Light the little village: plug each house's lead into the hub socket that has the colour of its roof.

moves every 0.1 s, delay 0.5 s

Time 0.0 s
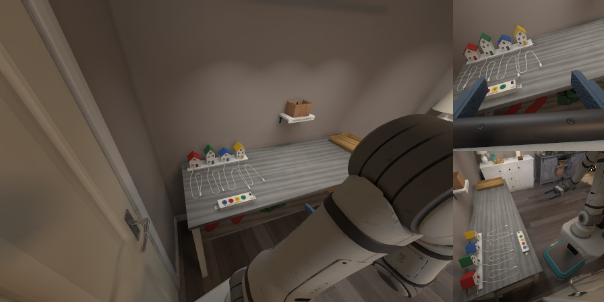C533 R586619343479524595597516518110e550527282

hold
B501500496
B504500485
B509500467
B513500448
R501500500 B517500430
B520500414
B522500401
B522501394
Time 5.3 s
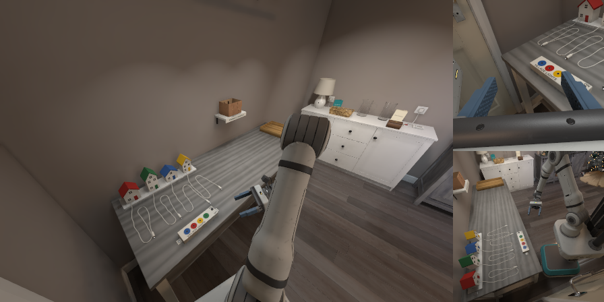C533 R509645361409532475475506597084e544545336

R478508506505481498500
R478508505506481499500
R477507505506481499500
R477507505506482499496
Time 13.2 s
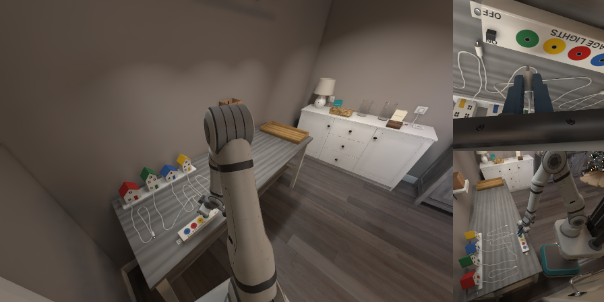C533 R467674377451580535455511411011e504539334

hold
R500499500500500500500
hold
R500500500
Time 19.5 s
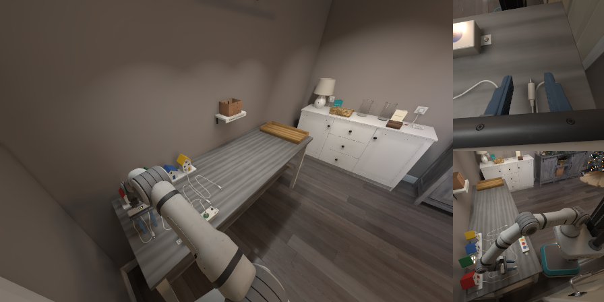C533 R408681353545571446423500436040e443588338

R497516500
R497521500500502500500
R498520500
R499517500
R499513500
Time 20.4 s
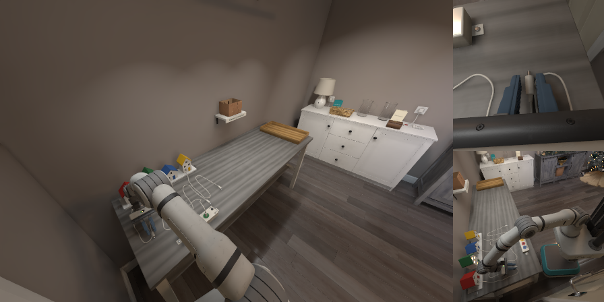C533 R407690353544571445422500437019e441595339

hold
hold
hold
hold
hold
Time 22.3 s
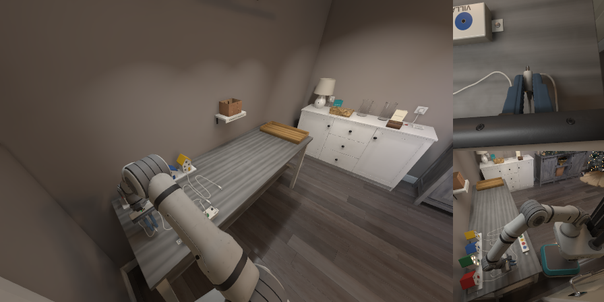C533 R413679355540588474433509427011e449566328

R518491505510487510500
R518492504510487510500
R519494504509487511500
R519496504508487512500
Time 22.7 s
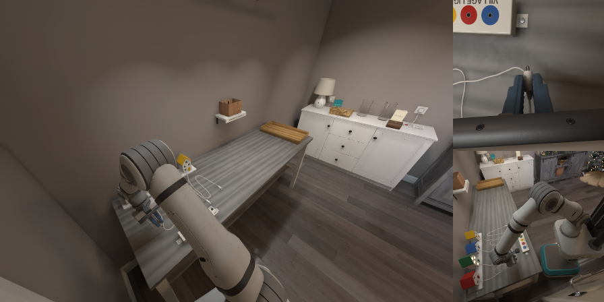C533 R421673358530595497444516419011e458551321

R520497505507487512500
R520498504506487513500
R520499503505488514500
R521500503504488515500
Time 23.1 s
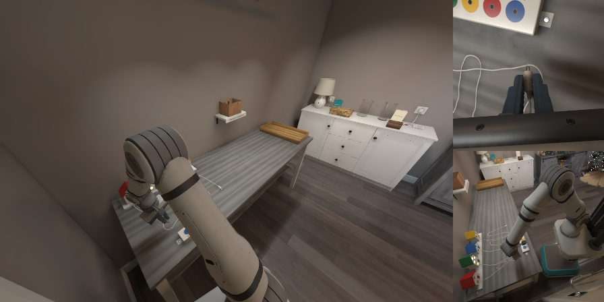C533 R428670360515598516457521412011e469541315

R521502503503489516500
R521504502501491517500
R520507501499492517500
R519508500498493518500
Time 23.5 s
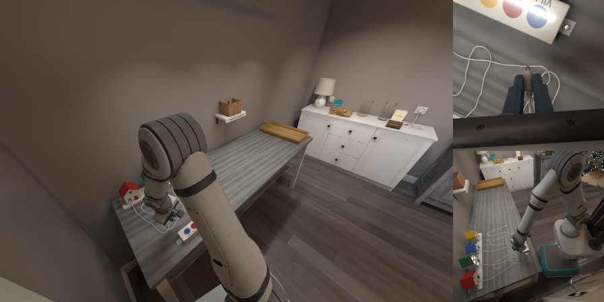C533 R436669362494596526469523408011e480535313

R518510499496495519500
R518510499495497519500
R517511498494498518500
R515511497494500517500
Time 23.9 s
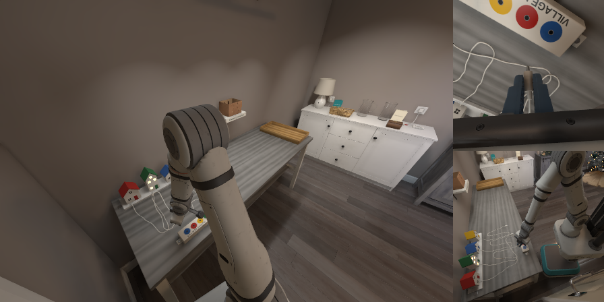C533 R445670363468591527478521405011e489533317

R512509497495500513500
R509507498496501509500
R504503499498500505500
R501501500499500502500
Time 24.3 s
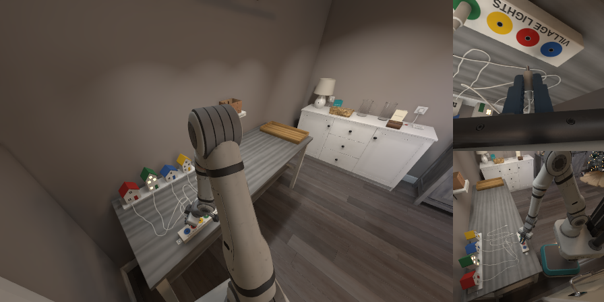C533 R453674363444581520480510403011e496538331

R500500500
hold
R500500500
R500501502
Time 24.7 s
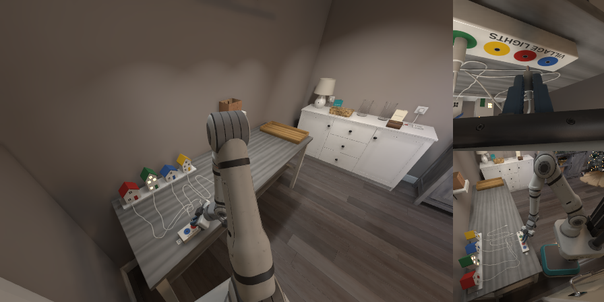C533 R457678362431571515479500402011e502545341

R501503503501500501500
R501505502
R501506501
R500506500
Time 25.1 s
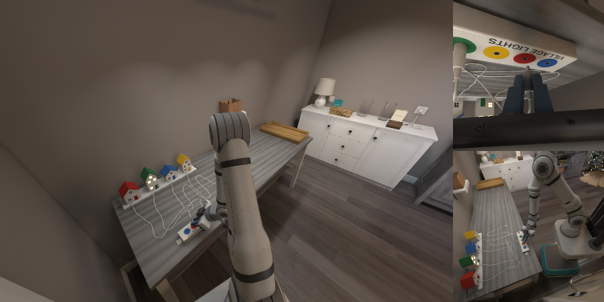C533 R457678362431571515479500402011e502545341

R500507500
R500508499
R500509500
R500511500
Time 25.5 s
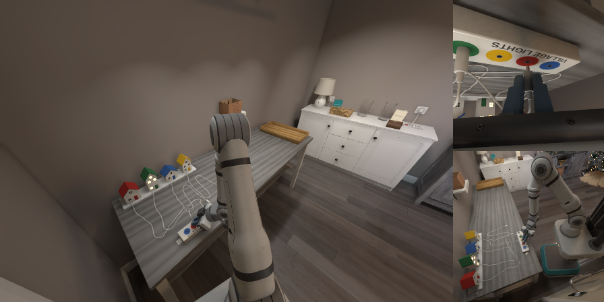C533 R458680363430570515479500402011e502547344

R500513500
R500512500
R500509500
hold
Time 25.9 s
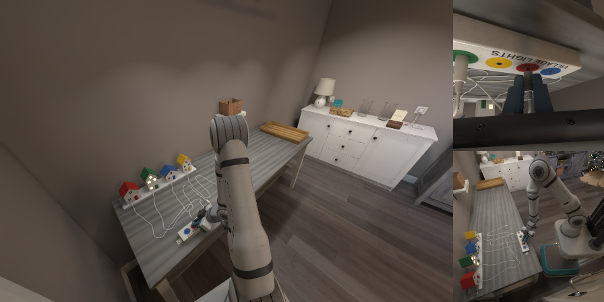C533 R458682363429569516479501402011e501549347

hold
R500505500
R500502500
R500501500
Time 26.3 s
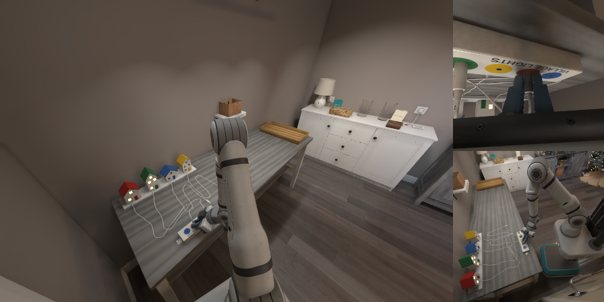C533 R458684363428568516479501402011e501551349

R500500500500500498513
R500500500500500499500
hold
hold
R500499500500500499500
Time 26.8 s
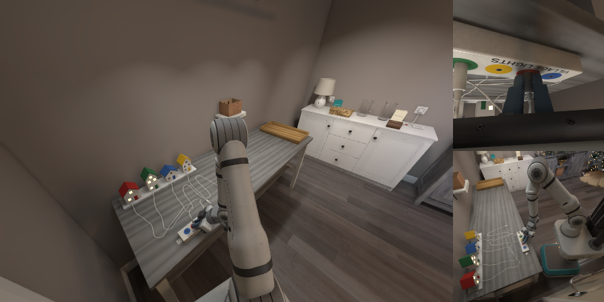C533 R458683363429569515479501402011e501550348

R502496499501500496500
R503493499503499491500
R504490499505498486500
R504487500507498483500
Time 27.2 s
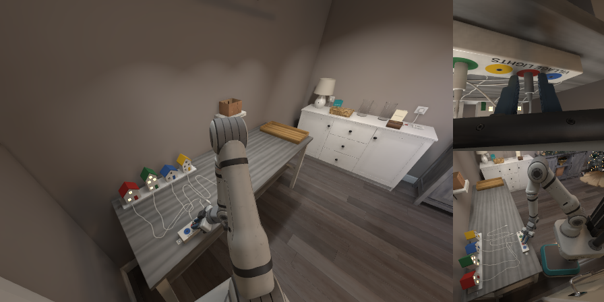C533 R458684363430570515479501402024e501550347

R505484501507498482500
R505483501507498481500
R504482502507499480500
R503482503506499480500
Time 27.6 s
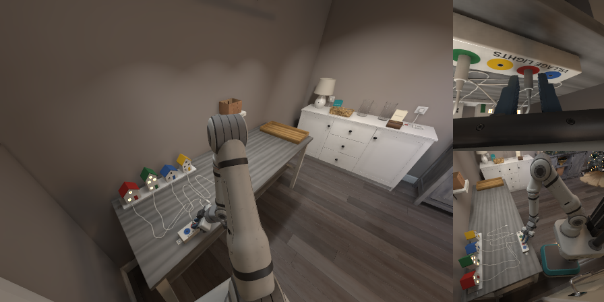C533 R459681362438577517481506402024e499544340

R503481505505500480500
R503482509505502480500
R503483511504504480500
R503484511502505480500
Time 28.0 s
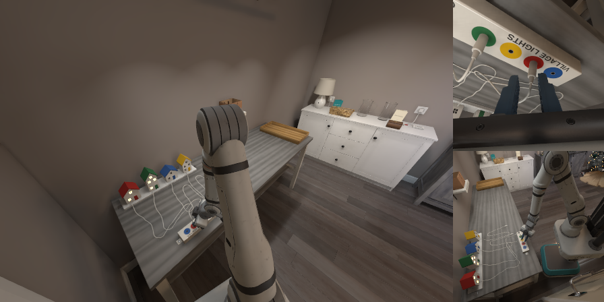C533 R460674363460588524487520403024e496534323

R503485513499507481500
R503487516498509482500
R503490518497510483500
R504493519496511483516
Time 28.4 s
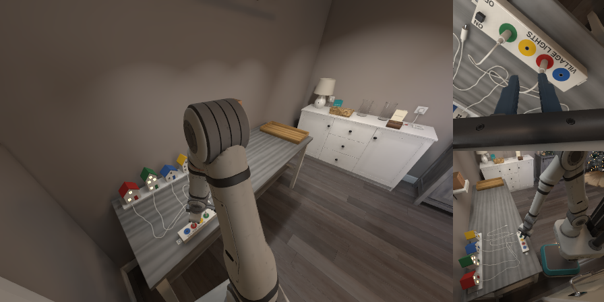C533 R462667366486594531492530405024e494530312

R504495520495513485500
R504498521494514486500
R505501522493514487500
R506503523492514487500
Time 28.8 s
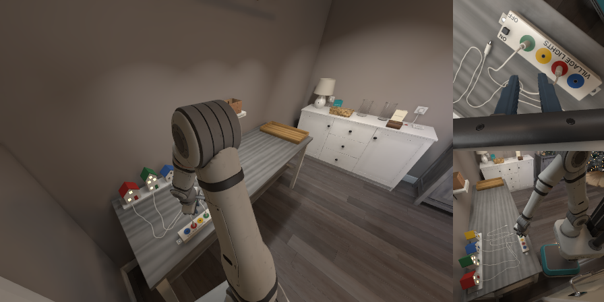C533 R463662371514595528488529405024e489531313

R506505524491514489500
R506508525491515490500
R507511525491515491500
R507514526490515491500
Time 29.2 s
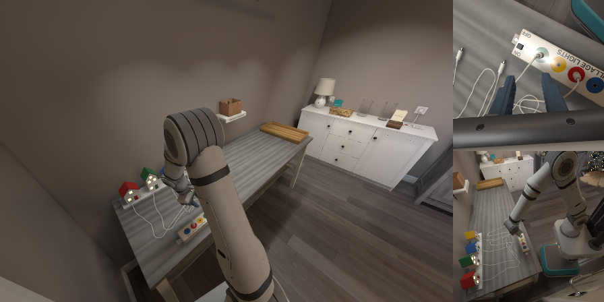C533 R464661380537592514476524406040e482538323

R508517526489515492500
R508521526489515493500
R507526523489515494500
R506528520488513495500
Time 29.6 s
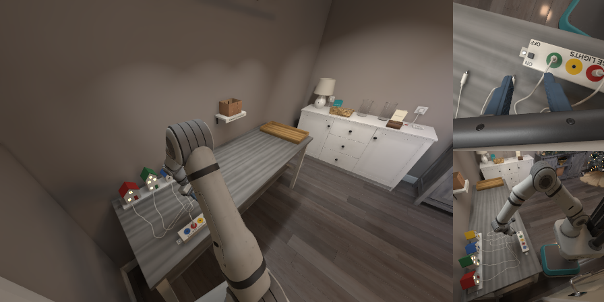C533 R466664390551586493460516410040e476551338

R505526513490510497500
R503521507493507498500
R501512502496503499500
hold
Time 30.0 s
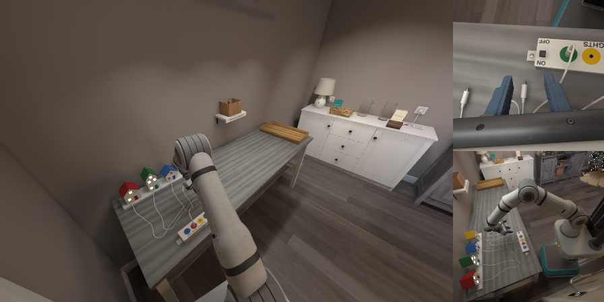C533 R469672400555577468442507419040e474571354

R500500500500500500500
hold
R500501500500500500479
R500508499
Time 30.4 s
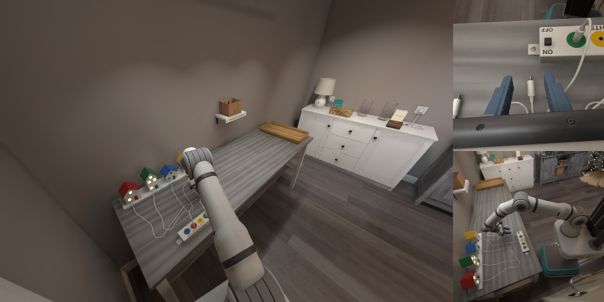C533 R470681404553571453434500425040e475587363

R501515498500501500500
R501519498
R500520499
R500517499
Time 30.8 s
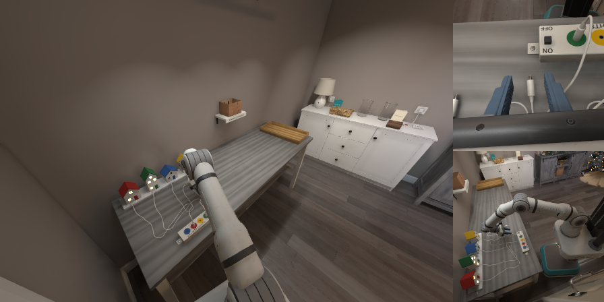C533 R470681404553571453434500425040e474588363

R500514499
R500508500
R500504500
hold
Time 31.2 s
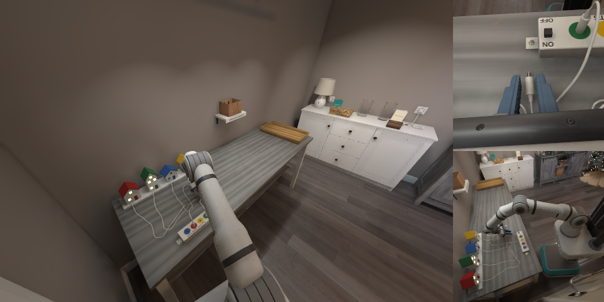C533 R471688404553571453433500425019e474592365

hold
R500500500501500500481
hold
R500500500500500500500
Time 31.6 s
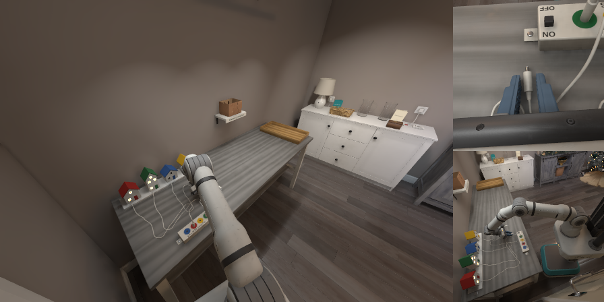C533 R471692403553571453433500425019e474595365

hold
hold
hold
hold
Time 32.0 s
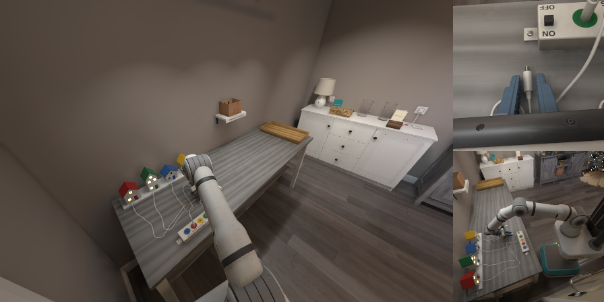C533 R470692403553571453433501425018e473595365

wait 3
R500500499
hold
hold
R500492498502502503500
R499484496505504507500
R497476493508507511500
R494475490509508514500
R492477488509509515500
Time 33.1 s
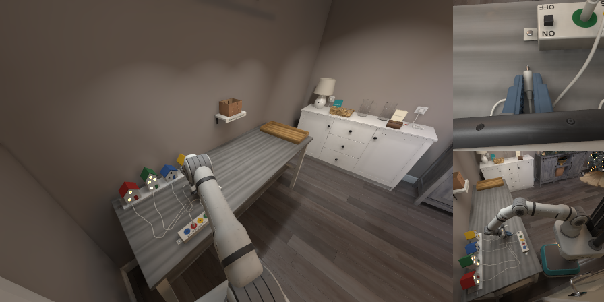C533 R470692403553571453433500425011e473595365

R492480486510510514500
R492482485510511513500
R491484484510512513500
R491486484510512513500
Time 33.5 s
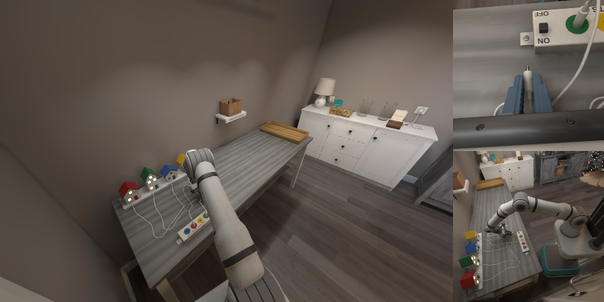C533 R470686401541580456428499430011e478579361

R491488484510512512500
R491489483510513511500
R491490483511514510500
R491491483511514510500
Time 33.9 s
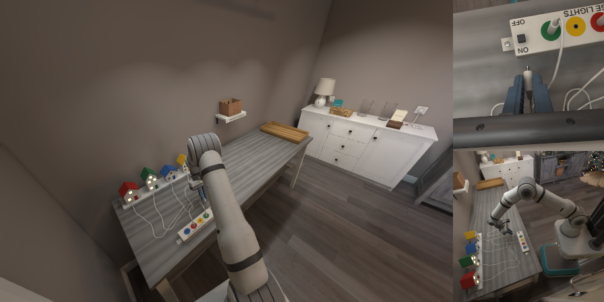C533 R466677396519591464420493440011e485561352

R491492482511514509500
R491494482511514508500
R490495482512514507500
R490496482512514506500
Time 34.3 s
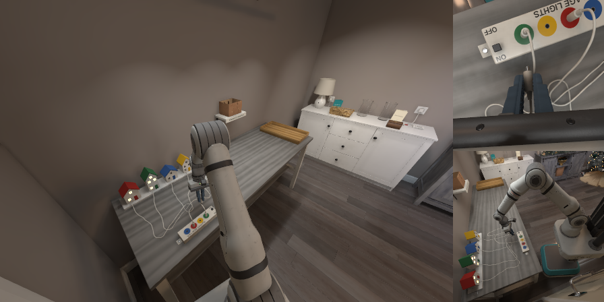C533 R462673389498597476412487454011e490548342

R490497481513514505500
R491498480513514505500
R491499480514514503500
R491501480515513502500
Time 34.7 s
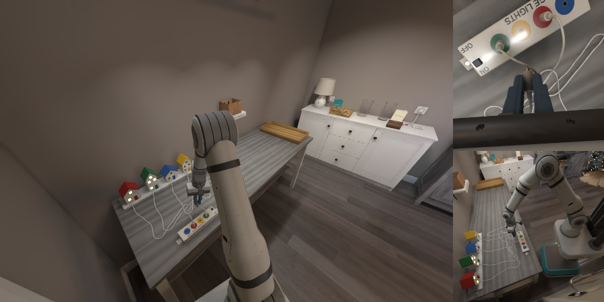C533 R459670382483598495406482471011e493539331

R490503480516512501500
R492505479516510498500
R493507480517509496500
R494509480517508494500
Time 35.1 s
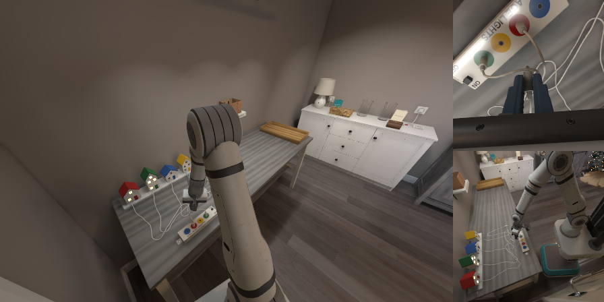C533 R455669374477596517403479487011e492534320

R495511481517506493500
R497512482517504491500
R497512483516503491500
R498510486512501492500
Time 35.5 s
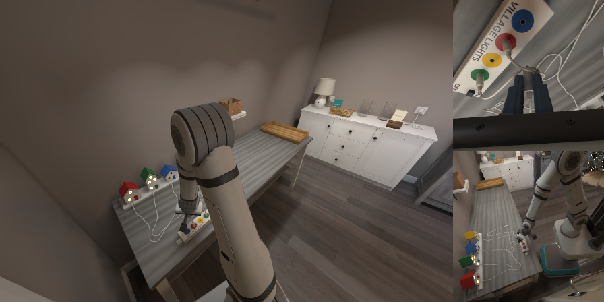C533 R452671366483590541402482499011e484533313

R499508490509500494500
R500504495
hold
R501500500500500500500
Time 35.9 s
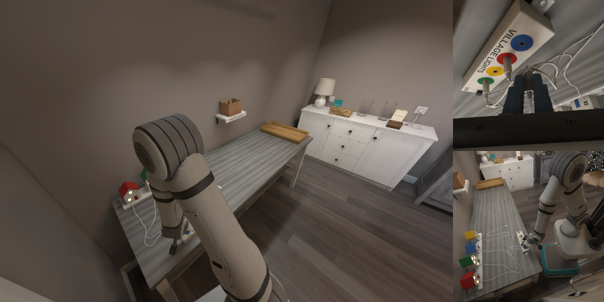C533 R451675358497578563400493504011e467540310

R501500500
hold
hold
hold
